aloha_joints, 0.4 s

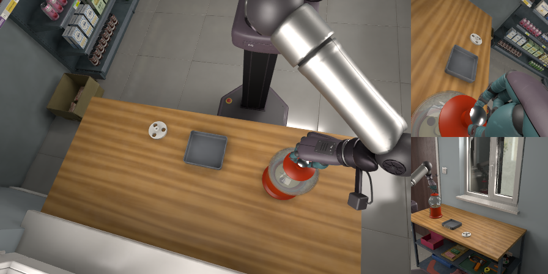R joints -5 59 49 67 122 -106 -23, 553 176 317, 0 0 -100, -25 -97 0, 11, tips 12 28 124, 16 64 125, 7 44 66, -10 40 59, -21 40 54. Torso joints 838. Base. Camera 735 28 939, -31 -20 -93, -23 96 -14
[-0.083, 1.028, 0.863, 1.166, 2.136, -1.849, -0.401, 0.11, 0.012, 0.028, 0.124, 0.016, 0.064, 0.125, 0.007, 0.044, 0.066, -0.010, 0.040, 0.059, -0.021, 0.040, 0.054, 0.838, 0.000, 0.000, 0.000]

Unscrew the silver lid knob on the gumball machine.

[-0.026, 0.946, 0.905, 1.372, 1.971, -1.685, -0.663, 0.00, 0.018, 0.060, 0.112, 0.020, 0.036, 0.113, 0.007, 0.045, 0.063, -0.011, 0.042, 0.056, -0.021, 0.041, 0.051, 0.838, 0.000, 0.000, 0.000]
